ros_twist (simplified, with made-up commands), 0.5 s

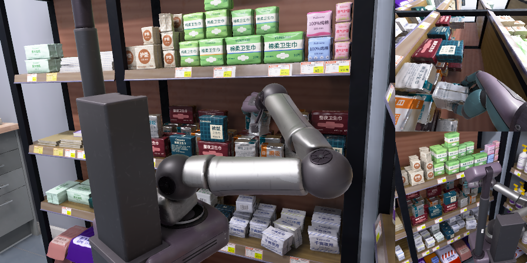R 522 101 1079, 78 25 -58, -14 96 23, 34, tips 16 21 125, 21 70 126, 4 71 125, -13 65 122, -28 66 109. Base. Camera -391 -607 1330, 64 73 -25, 74 -67 -7

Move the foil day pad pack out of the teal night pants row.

twist: {linear: {x: 0.068, y: 0.130, z: -0.018}, angular: {x: -0.08, y: -0.05, z: 0.72}}
gripper: {position: 0.019}
thumb: {thumb_x: 0.000, thumb_y: 0.000, thumb_z: 0.000}
index: {index_x: 0.000, index_y: 0.000, index_z: 0.000}
middle: {middle_x: 0.000, middle_y: 0.000, middle_z: 0.000}
ring: {ring_x: 0.000, ring_y: 0.000, ring_z: 0.000}
little: {little_x: 0.000, little_y: 0.000, little_z: 0.000}
cmd_vel: {linear: {x: 0.000, y: 0.000}, angular: {z: 0.000}}
